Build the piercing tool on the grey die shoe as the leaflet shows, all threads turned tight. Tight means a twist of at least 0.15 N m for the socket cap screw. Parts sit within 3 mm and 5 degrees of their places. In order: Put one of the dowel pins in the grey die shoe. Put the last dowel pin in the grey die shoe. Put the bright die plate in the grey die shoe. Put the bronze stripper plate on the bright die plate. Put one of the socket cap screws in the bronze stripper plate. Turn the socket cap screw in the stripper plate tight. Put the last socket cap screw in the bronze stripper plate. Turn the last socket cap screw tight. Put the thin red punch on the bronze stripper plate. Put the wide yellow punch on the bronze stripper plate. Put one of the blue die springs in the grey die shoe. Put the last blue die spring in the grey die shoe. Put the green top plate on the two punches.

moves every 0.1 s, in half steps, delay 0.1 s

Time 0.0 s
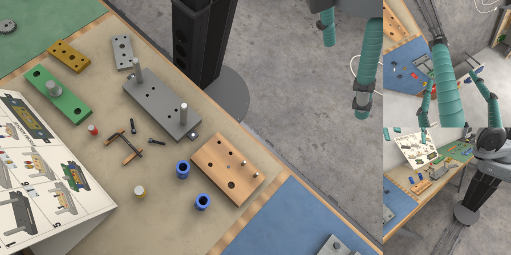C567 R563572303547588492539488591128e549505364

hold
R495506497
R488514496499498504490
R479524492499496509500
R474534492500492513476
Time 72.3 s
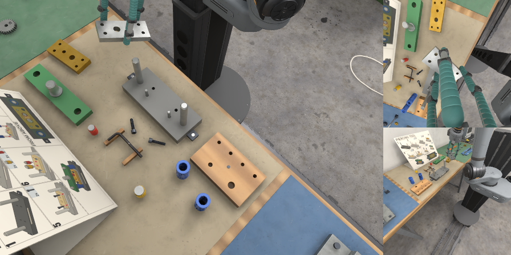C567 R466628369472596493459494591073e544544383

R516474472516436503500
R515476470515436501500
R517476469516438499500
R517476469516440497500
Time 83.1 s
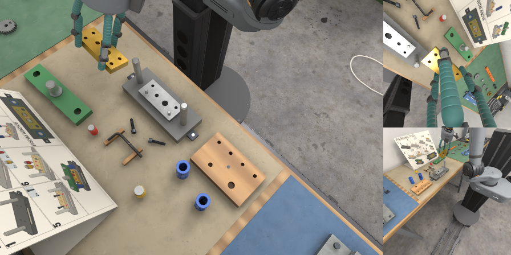C567 R458626349474596487435472430073e532546378

R582460456514504466500
R584468455515504468500
R582488456512504473500
R573510461508502480500
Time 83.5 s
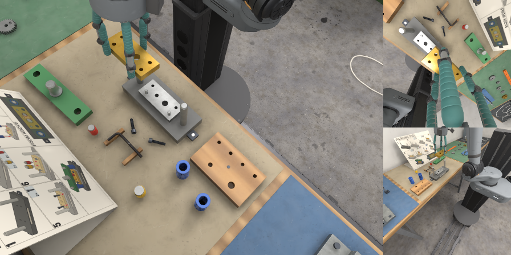C567 R476621340496600497429495430073e529547372

R556542471505502490500
R538568481
R520580491
R508580497
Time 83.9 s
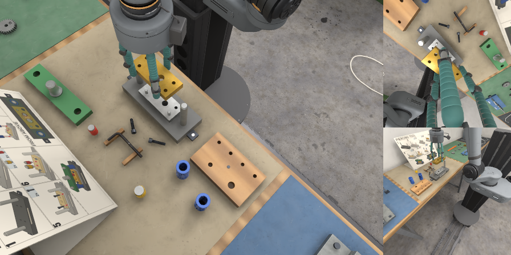C567 R485635335500600499428499431073e532549368

R501570502
R501558502
R501542502
R501530502
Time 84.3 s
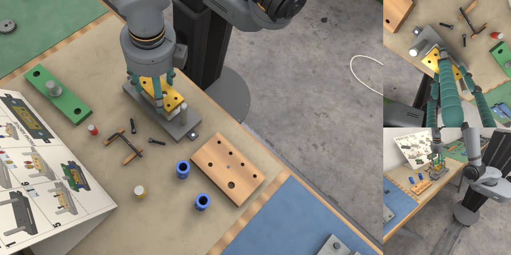C567 R485649335500600499428500431073e530552366

R499512503
R499500503
hold
hold
R500496500
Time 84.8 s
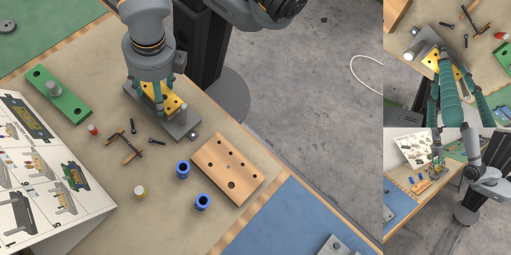C567 R485651335500600499428500431073e529552365

R503498501
R503500501
R501502502
R500504500
R500504500
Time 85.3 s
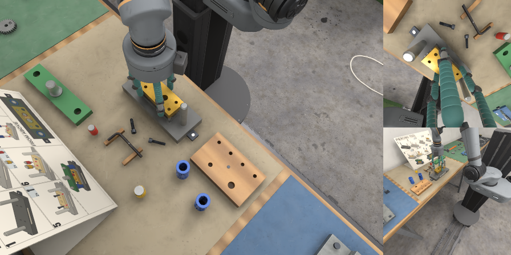C567 R485652335500600499428500431073e528553365

hold
R501498502
hold
hold
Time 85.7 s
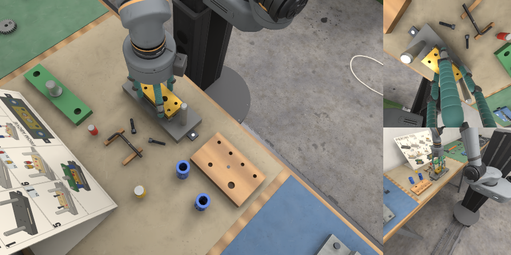C567 R485653335500600500428500431073e528553365

R500500500
R500506500
R501506502
R501508502502500499511
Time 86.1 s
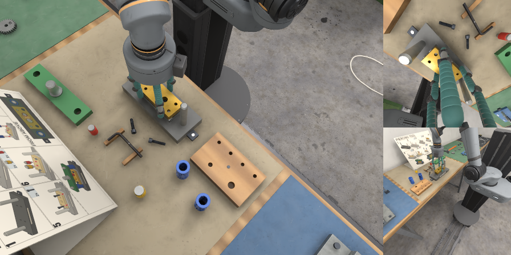C567 R485655335500600499428499431073e528553364

hold
hold
R502502499500498500500
hold
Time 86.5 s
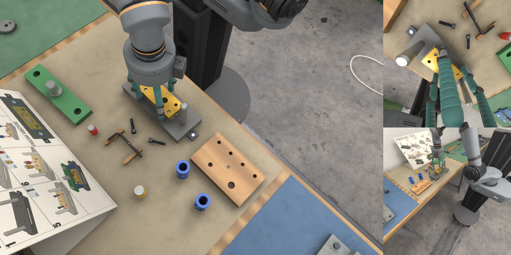C567 R485656335500600500428500431085e527554364

R500500500500500500500
hold
R500500500
hold
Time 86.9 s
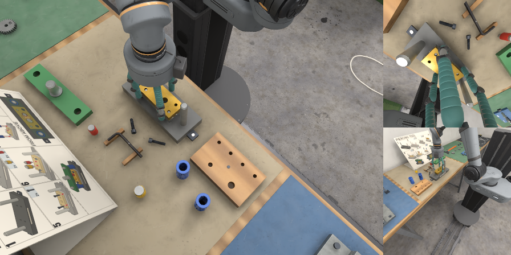C567 R485656335500600500428500430085e527554364

R500496500
R500480500500502500500
R499464496503508501492
R491460484509522503500
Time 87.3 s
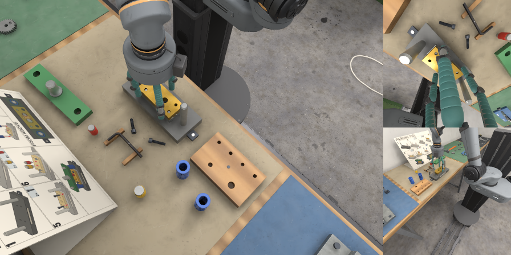C567 R485652335500600501426500432084e529553365

R481464468514538504477
R476480459517548507500
R474494458518550509476
R476500459518550511500
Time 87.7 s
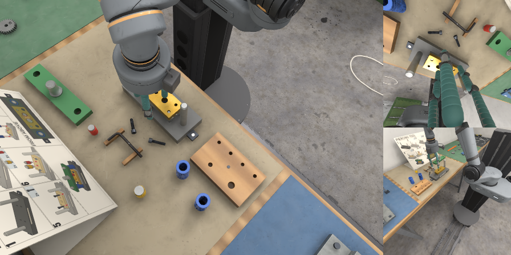C567 R481646327497599513409502460054e524557356

R475504462517550513477
R475510462516552518500
R472518461517552520486
R471526463515550520500
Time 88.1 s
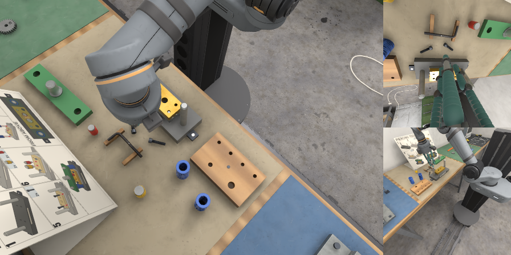C567 R475648318493596528400494498026e517569342

R470536468513546521500
R480538484509534516500
R489534499506520511500
R496520506502508506500
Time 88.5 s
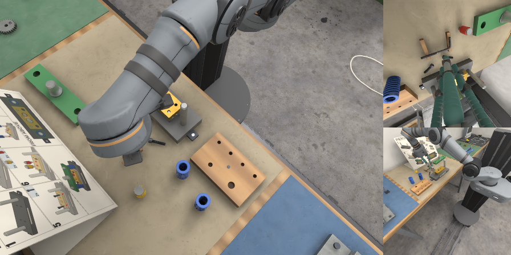C567 R470656315491592538405481523026e511581334

hold
hold
hold
R497514505
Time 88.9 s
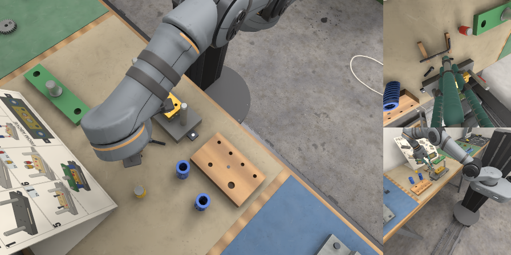C567 R470657315490592538405480524026e512581334

R497530509500502500500
R495532510e503518501
R496526508
R498518507
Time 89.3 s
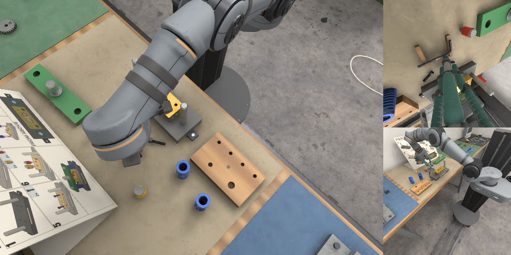C567 R469663317491592538405480525026e512584334

R500512506
hold
hold
hold
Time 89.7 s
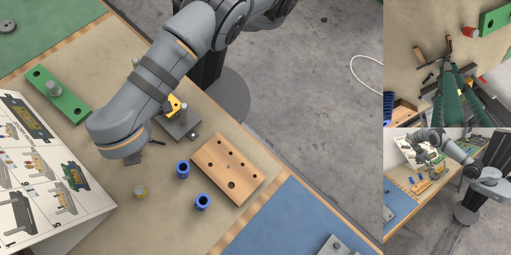C567 R469664317490592538405480525026e512584334

R499504503499500498490
R499504503500500500490
R501502502502500499475
hold
R500500500
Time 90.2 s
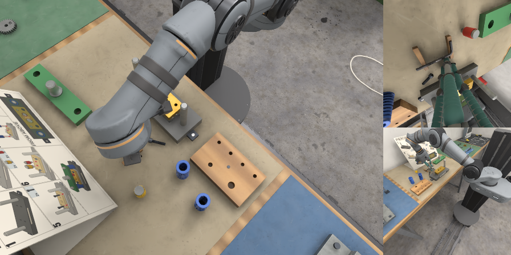C567 R469664317491592538405480525016e512584334

hold
hold
hold
R503484501494500500500
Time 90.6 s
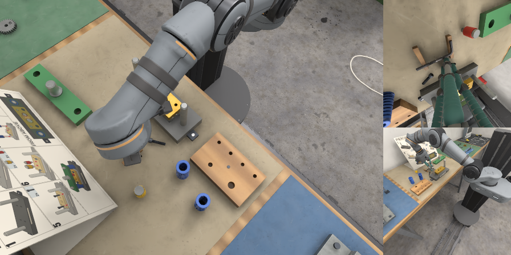C567 R469664318491592538405480525015e512584334

R508468504484498501500
R516460505473496502500
R521460506468494504500
R521462506464494506500
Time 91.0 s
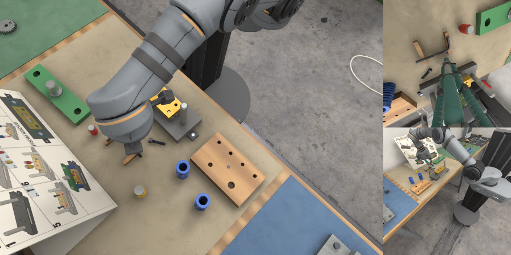C567 R472658318489596524405483525015e520572344

R519464506464494506500
R519464506465492508500
R521460508467492509500
R530450513468490511500
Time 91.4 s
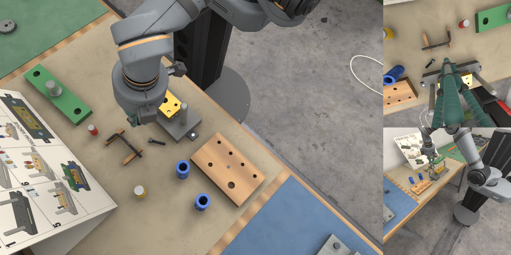C567 R476650320483598496404485524015e534560360

R538440519471488508500
R551434525477486495500
R555438526483484480500
R552458525486486471500
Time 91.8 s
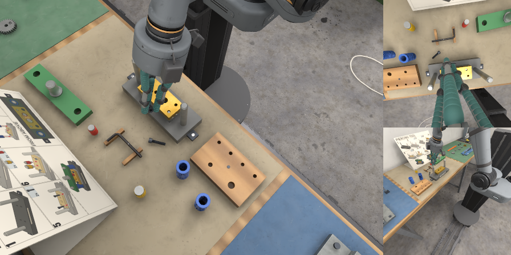C567 R486637324483595474402488518015e546551374

R547478522485486467500
R541504516481488468500
R531524511477490470500
R519540506476490472500
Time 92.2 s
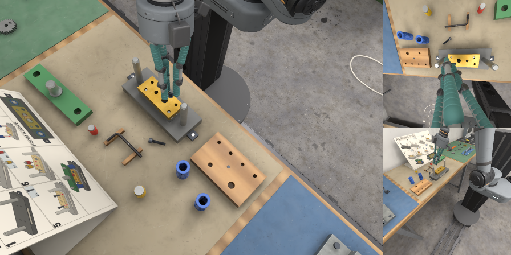C567 R496634329507592461401511508015e541550378

R509544501477492476500
R504540499482496485500
R502530499491498492500
R504516501497500497500
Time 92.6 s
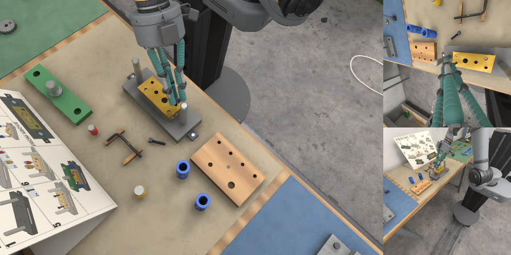C567 R497643329522583448404527501015e531555379

hold
hold
hold
R498502501
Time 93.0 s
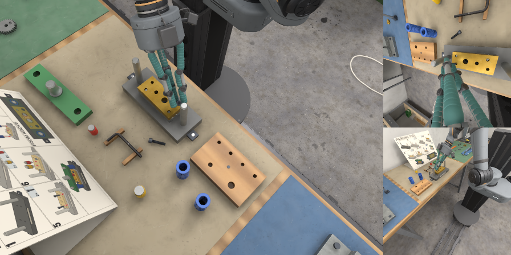C567 R498644329523582448404527500015e531555379

R499506503
R501508502
R501508502
R500508500
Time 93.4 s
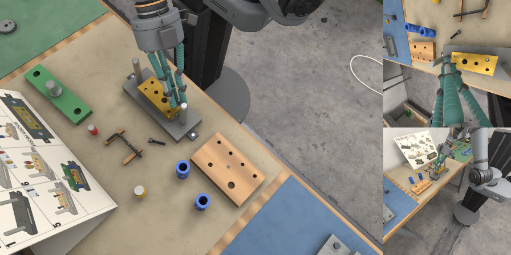C567 R498645329523582448404527500015e530555379

R498508501
hold
R501502502
hold
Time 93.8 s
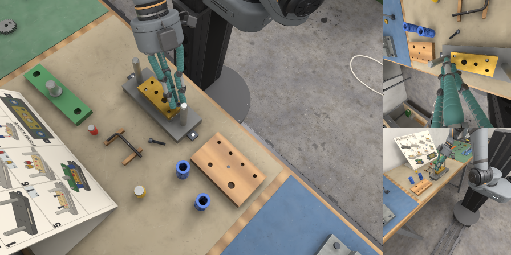C567 R498646330523582448404527500015e530556379

hold
R497498503505498503508
R496498508509498503500
R495498510515500506500
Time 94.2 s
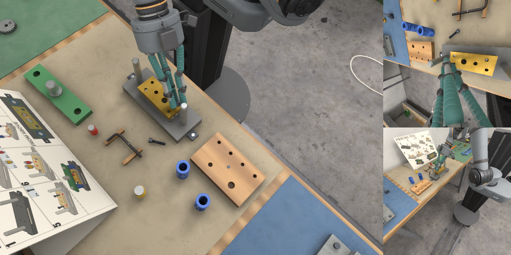C567 R497646330522584451403526501016e530555379

R496500508518500509500
R500502506523500511500
R500506506525500511500
R497508503527500512500
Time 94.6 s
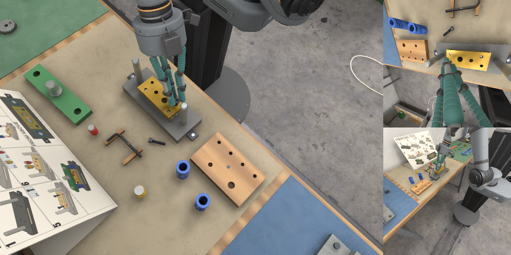C567 R497647332516592465402518504016e535554376

R498510501530500513500
R501514497532500515500
R503516497532500513510
R503516495530500513500
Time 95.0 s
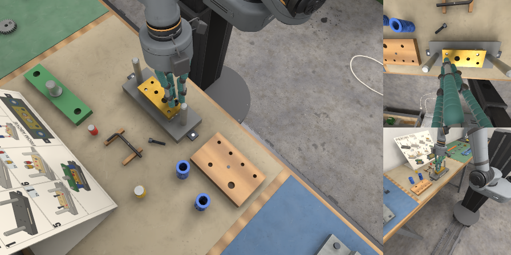C567 R497649332506599487401507507017e538554369

R503512495527500512500
R503506497516500510500
R500502500
R499500503500500500492
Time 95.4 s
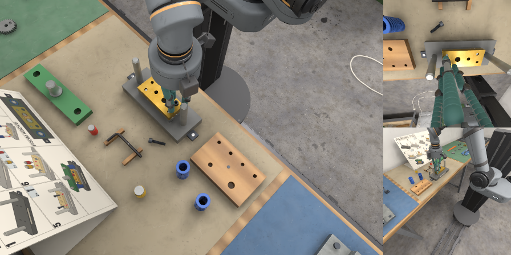C567 R497651331499600500400499508026e540556365

hold
hold
hold
hold
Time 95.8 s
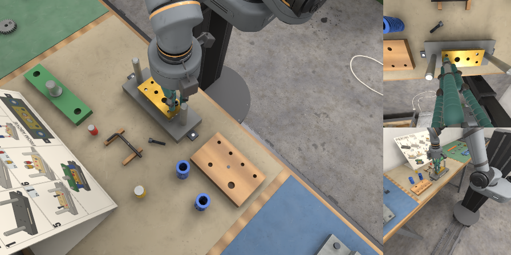C567 R497651331500600500400500508018e540556365

hold
R499500498500504500482
R499500498500508500500
R497500499500512500500
R497500499500522500500
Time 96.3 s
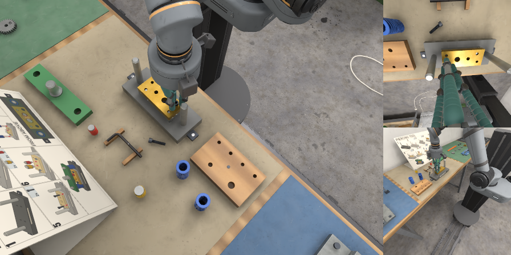C567 R497651331500600500401500512013e540556365

R497502499500556500500
R497502499500588500500
R497500499501602502500
R497500499501606502500
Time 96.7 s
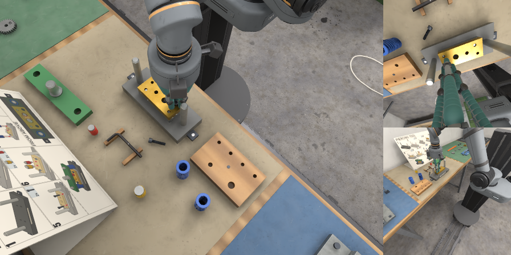C567 R497651331500600500418500557012e540557365

R497500499500608500500
R497500499500606500500
R497500499501606502500
R497500499501606502500e507512502
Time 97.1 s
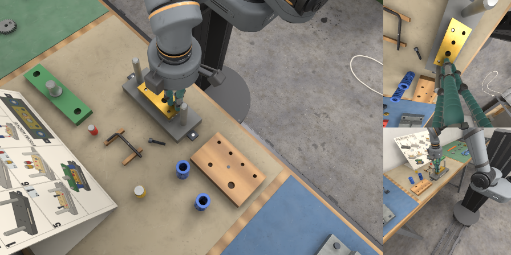C567 R497651331500600500483500598012e540557365

R497500499500606500500
R498500501500606500500
R497500499501606502500
R497500499501606502500
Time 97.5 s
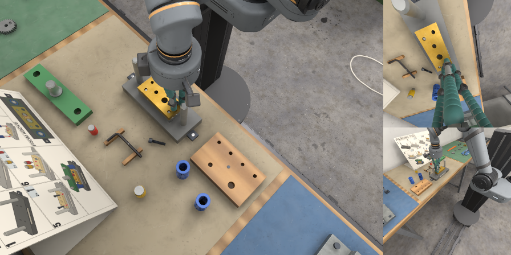C567 R497651331500600500559500581012e541559365

R497500499500606500500
R497500499500606500500
R497500499502604499500
R498500501502604499500
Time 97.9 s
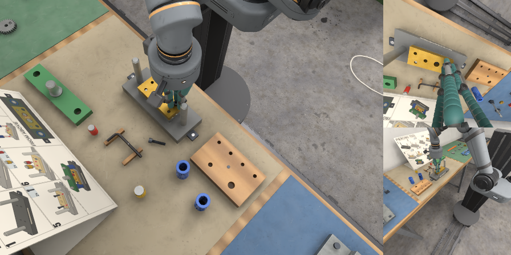C567 R497651331500600500599500514012e541560365

R498500501501606502500
R498500501501606502500
R498500501500606500500
R497500499502598499500
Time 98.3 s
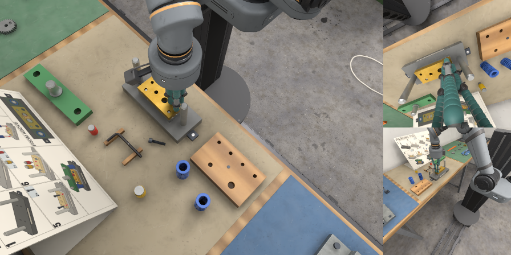C567 R497651331500600500579500439012e541561366

R497500499502562499500
R497500499500522500500
hold
hold
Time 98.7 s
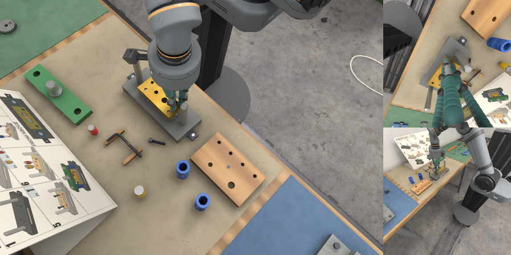C567 R497651331500600500551500414012e541561365

R498500501500502500510
R498500501500504500507
R498498501500498500500
R502498499498480501500
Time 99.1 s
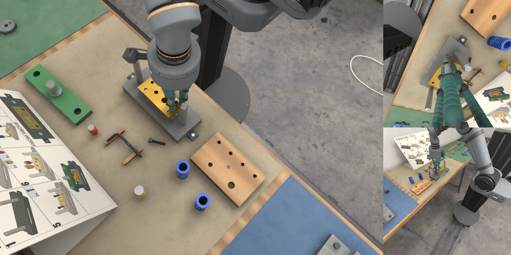C567 R497651331500600500550500413019e541561365

R502498499498444501500
R502500499500410500500
R499500498500394500500
R500500500500392500500
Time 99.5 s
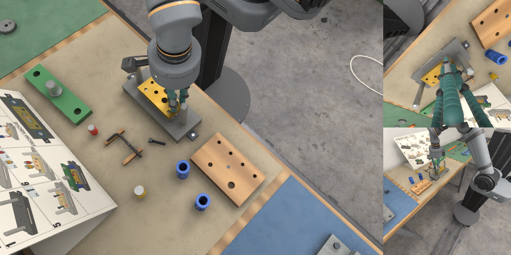C567 R497651331500600500585500447019e541560365

R500500500500392500500e498502501
R500500500500392500500
R500500500500392500500
R500500500499392498500
